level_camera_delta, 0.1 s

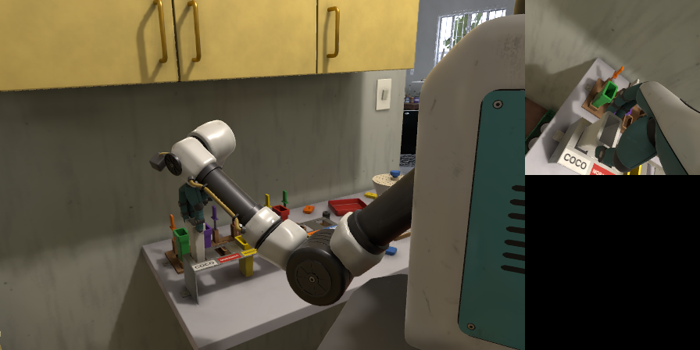R -165 341 799, 0 100 -1, -49 1 87, 47, tips 15 15 124, 23 77 125, 6 77 125, -10 43 56, -22 42 51. Base. Camera 517, -1 28 96, 100 3 0

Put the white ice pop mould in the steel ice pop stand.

R501537500500500500485t503537489i499481496m500481494r500499500l500500500 B500500500
